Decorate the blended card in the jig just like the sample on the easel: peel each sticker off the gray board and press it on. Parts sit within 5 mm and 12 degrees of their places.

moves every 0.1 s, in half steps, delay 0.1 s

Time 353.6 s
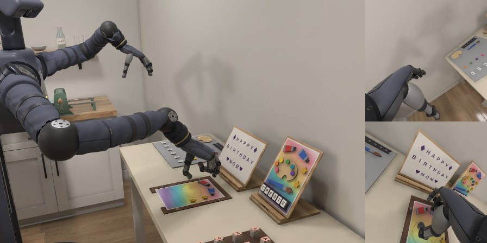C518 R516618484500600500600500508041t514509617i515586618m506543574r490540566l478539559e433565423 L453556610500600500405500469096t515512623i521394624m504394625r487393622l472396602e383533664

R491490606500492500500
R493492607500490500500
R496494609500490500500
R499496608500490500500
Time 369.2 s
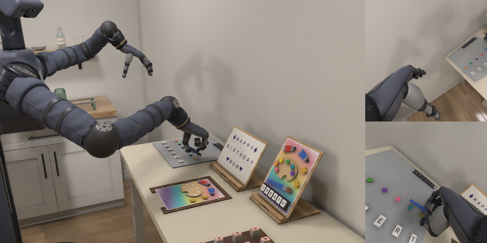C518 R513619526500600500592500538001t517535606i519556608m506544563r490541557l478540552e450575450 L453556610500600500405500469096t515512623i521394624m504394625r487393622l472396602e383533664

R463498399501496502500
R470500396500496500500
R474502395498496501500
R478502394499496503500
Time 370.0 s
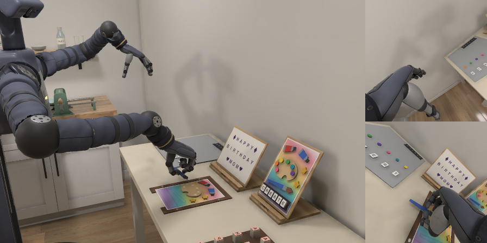C518 R501620482500600500590500544001t517535606i519556608m506545562r490543556l478541551e425560416 L453556610500600500405500469096t515512623i521394624m504394625r487393622l472396602e383533664

R492510412500496500500
R493512433
R496514455
R498516475
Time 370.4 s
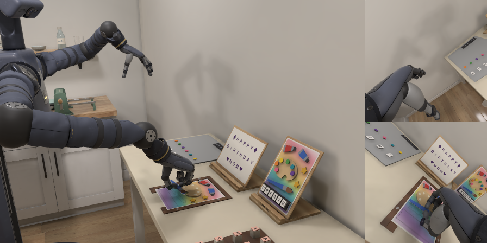C518 R499622465500600500589500546001t517535606i519556608m506545562r490543556l478541551e416551409 L453556610500600500405500469096t515512623i521394624m504394625r487393622l472396602e383533664

R499518490
R499516498
R501512502500498500500
R501506502
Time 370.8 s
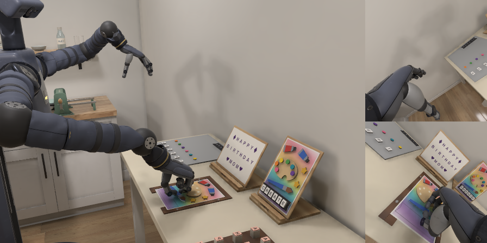C518 R499625463500600500589500546001t517535606i519556608m506545562r490543556l478541551e415550409 L453556610500600500405500469096t515512623i521394624m504394625r487393622l472396602e383533664

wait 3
R500500500
hold
hold
Rt500503498i500497498
Rt501500500i500499500
R500496500t500498500i500502500
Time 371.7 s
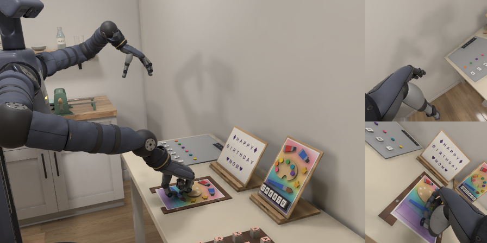C518 R499626463500600500589500546001t517534606i519556608m506545562r490543556l478541551e416551409 L453556610500600500405500469096t515512623i521394624m504394625r487393622l472396602e383533664

R497490499t500497500i500503500
R487488487t499495501i499506500m500500501
R480494477t500493500i499510500m500499505r500497503l501498502
R483502480t500495500m500499506r500498506l501498505
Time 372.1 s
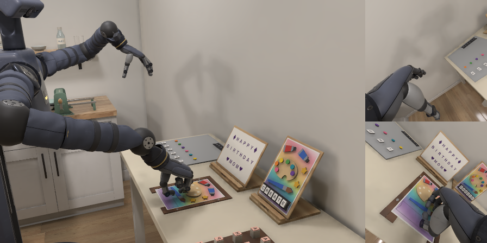C518 R497624461500600500589500546007t517530607i518560608m506545563r490543556l478541551e414549408 L453556610500600500405500469096t515512623i521394624m504394625r487393622l472396602e383533664

R493506492m500500506r500499505l500499504
R500508500m500500506r500500503l500500503
Rm500499505r500500502l500501503
R498502501m500499504r500500502
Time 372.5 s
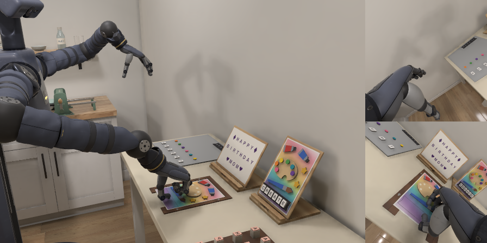C518 R496626460500600500589500546014t518526606i518567608m506544571r490541561l478539556e413547407 L453556610500600500405500469096t515512623i521394624m504394625r487393622l472396602e383533664

R498502501r500500502l500500503
R500504500r500500502
R500506500i499500500m500500501r500500502
Ri499501501r500500502
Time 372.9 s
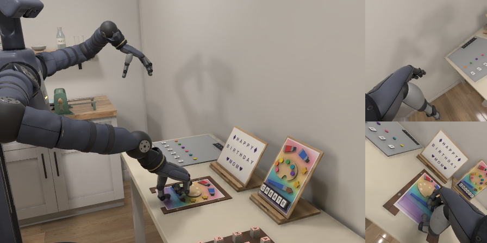C518 R496626460500600500589500546013t518526606i518566607m506543574r490540564l478540559e413547407 L453556610500600500405500469096t515512623i521394624m504394625r487393622l472396602e383533664

hold
hold
R499496498t499495500i498508501
R500486500i498509501
R504480513i498509501
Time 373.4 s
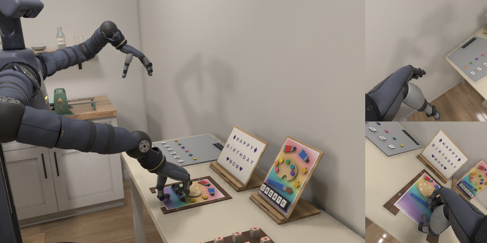C518 R496625460500600500589500546017t517524606i517570608m506543574r490540566l478540559e413547407 L453556610500600500405500469096t515512623i521394624m504394625r487393622l472396602e383533664

R507478529500502500500i500501500
R511480553i500498500
R515484573500502500500
R516488594500504500500
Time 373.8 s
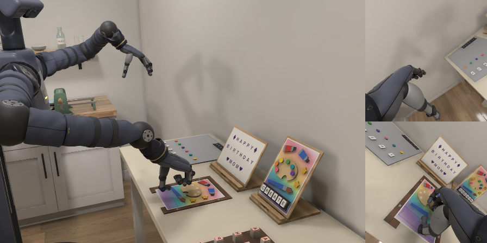C518 R497621468500600500589500546022t517521606i516574608m506543574r490540566l478540559e415549408 L453556610500600500405500469096t515512623i521394624m504394625r487393622l472396602e383533664

R515488604499504498500e555548539
R514492607501504497500
R515494609
R515496609500504500500
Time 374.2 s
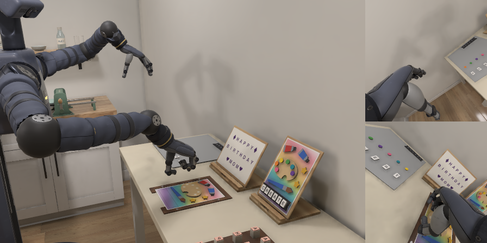C518 R501619490501600500590499543022t517521606i516573608m506543574r490540566l478540559e426560416 L453556610500600500405500469096t515512623i521394624m504394625r487393622l472396602e383533664

R518496608499504498500
R524498606501504497500
R528500605
R535500602499504498500
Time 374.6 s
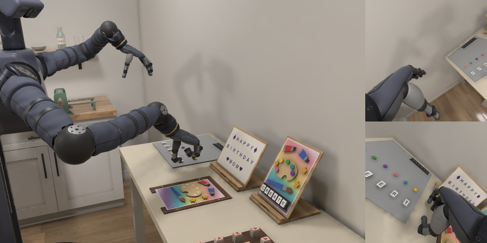C518 R506619513501600501591499541022t517521606i516573608m506543574r490540566l478540559e439571431 L453556610500600500405500469096t515512623i521394624m504394625r487393622l472396602e383533664

R545502599499504498500
R554504594
R564506586501502497500e541504598
R572506579501504497500e537494600
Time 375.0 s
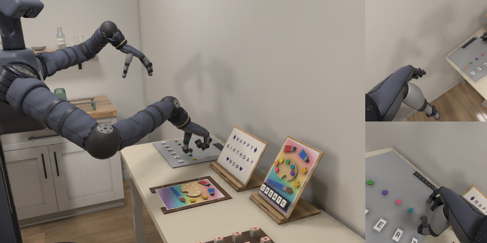C518 R517619533501600500592499539022t517521606i516573608m506543574r490540566l478540559e450577452 L453556610500600500405500469096t515512623i521394624m504394625r487393622l472396602e383533664

R578506571501504497500
R576508557501504497500
R567510543
R549512528501502497500
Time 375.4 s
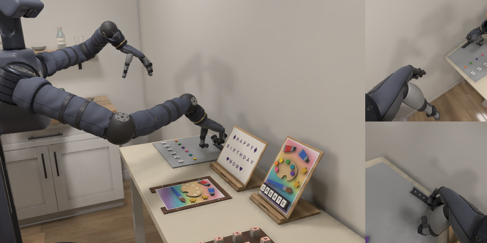C518 R532621547502600501593498536022t517521606i516573608m506543574r490540566l478540559e457575473 L453556610500600500405500469096t515512623i521394624m504394625r487393622l472396602e383533664

R532512515
R518508505
hold
hold
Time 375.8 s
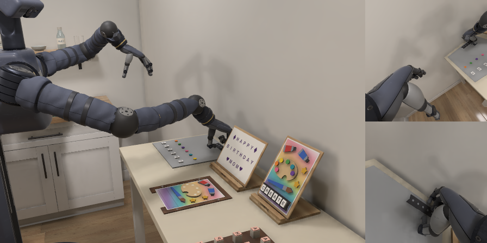C518 R539623551503600501593497536022t517521606i516573608m506543574r490540566l478540559e458574484 L453556610500600500405500469096t515512623i521394624m504394625r487393622l472396602e383533664

hold
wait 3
R500510500
R500518500
R500516500
